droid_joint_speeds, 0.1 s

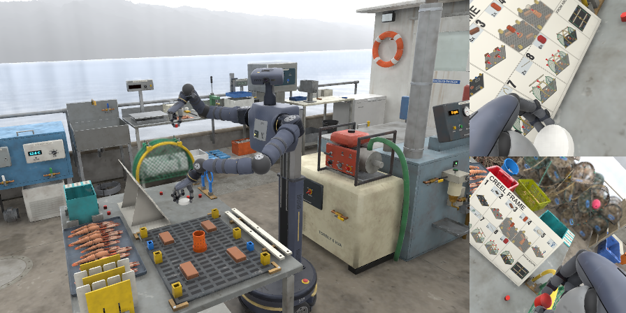R joints 87 67 -51 112 79 -94 35, 501 -319 426, 0 0 -100, 100 9 0, 5, tips 15 33 124, 15 61 125, 7 45 64, -10 41 58, -22 41 52. L joints 67 24 -81 79 57 -51 21, 627 25 100, 0 0 -100, -79 61 0, 52, tips 15 -11 124, 24 -78 125, 6 -79 125, -10 -43 56, -22 -42 51. Torso joints 792. Base. Camera 1231 1576 829, -49 -82 -29, -85 52 -3

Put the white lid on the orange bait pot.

[0.00, 0.01, 0.00, 0.00, 0.01, 0.00, -0.01, 1.00, 0.000, 0.000, 0.000, 0.000, 0.000, 0.000, 0.000, 0.000, 0.000, 0.000, 0.000, 0.000, 0.000, 0.000, 0.000, 0.07, 0.43, 0.10, 0.13, 0.19, -0.04, -0.13, 0.61, 0.000, 0.000, 0.000, 0.000, 0.000, 0.000, 0.000, 0.000, 0.000, 0.000, 0.000, 0.000, 0.000, 0.000, 0.000, -0.002, 0.000, 0.000, 0.00]
